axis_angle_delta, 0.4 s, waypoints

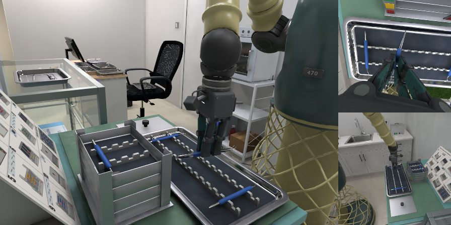R 689 -62 100, 2 0 -100, -40 -92 -1, 9. Camera 1109 224 375, -66 -67 -35, -72 69 3

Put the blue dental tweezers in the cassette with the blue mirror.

position: 3.7 -2.0 6.5; rotation: 0.01 0.02 -1.00 27.5; gripper: 0.6
